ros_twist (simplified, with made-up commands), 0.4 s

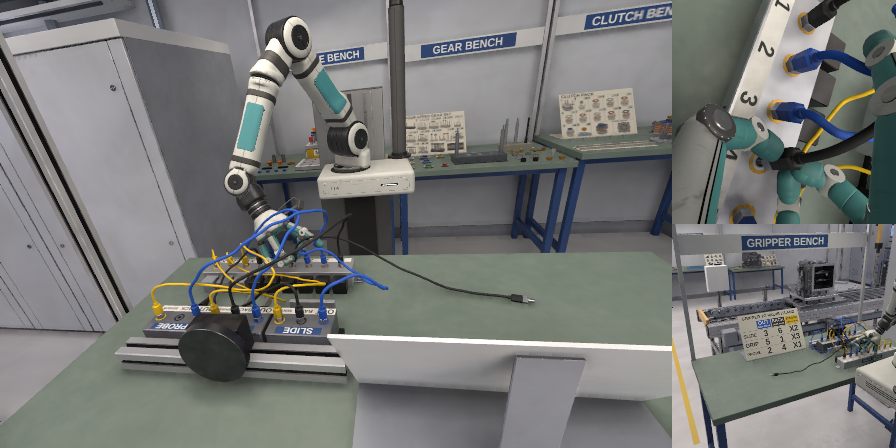R 472 -137 66, 29 52 -80, 86 -51 -2, 11, tips 0 -14 133, 90 -29 145, 7 11 131, -5 13 132, -99 -33 140. Base. Camera 1152 86 473, -90 -14 -41, -10 99 -11

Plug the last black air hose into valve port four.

twist: {linear: {x: -0.013, y: -0.021, z: -0.004}, angular: {x: -0.34, y: 0.21, z: 0.01}}
gripper: {position: 0.001}
thumb: {thumb_x: 0.000, thumb_y: 0.000, thumb_z: 0.000}
index: {index_x: 0.000, index_y: 0.000, index_z: 0.000}
middle: {middle_x: 0.000, middle_y: 0.000, middle_z: 0.000}
ring: {ring_x: 0.000, ring_y: 0.000, ring_z: 0.000}
little: {little_x: 0.000, little_y: 0.000, little_z: 0.000}
cmd_vel: {linear: {x: 0.000, y: 0.000}, angular: {z: 0.000}}
